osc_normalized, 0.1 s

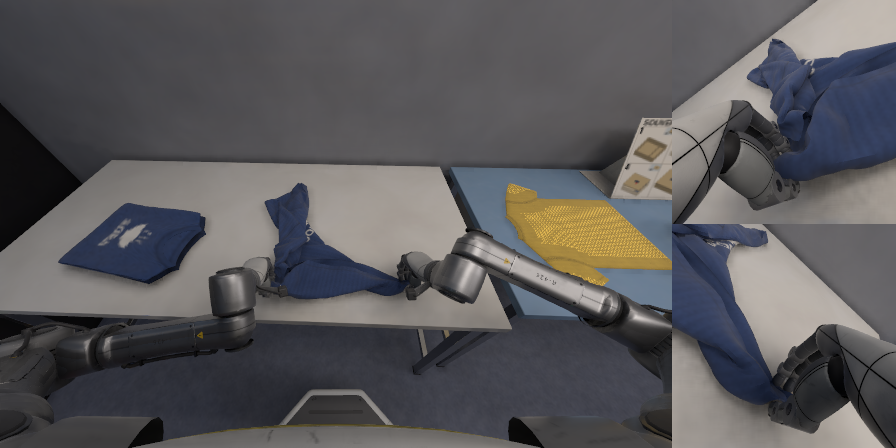R 456 -204 29, 0 0 -100, 98 18 0, 19, tips 15 31 134, 25 66 135, 7 66 135, -11 68 131. L 441 191 32, 0 0 -100, -99 -14 0, 21, tips 15 -30 134, 24 -68 135, 6 -68 135, -11 -65 131. Base. Head 0 48. Camera 133 0 643, 67 0 -75, 0 -100 0

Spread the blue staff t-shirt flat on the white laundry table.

[0.000, 0.000, 0.000, 0.000, 0.000, 0.000, 0.79, 0.000, 0.000, 0.000, 0.000, -0.009, 0.000, 0.000, -0.009, 0.000, 0.000, -0.007, 0.000, 0.000, 0.000, 0.000, 0.000, 0.000, 0.000, 0.72, 0.002, -0.012, 0.000, 0.000, 0.008, 0.000, 0.000, 0.008, 0.000, 0.000, 0.010, 0.000, 0.000, 0.000, 0.000, 0.000, 0.000]
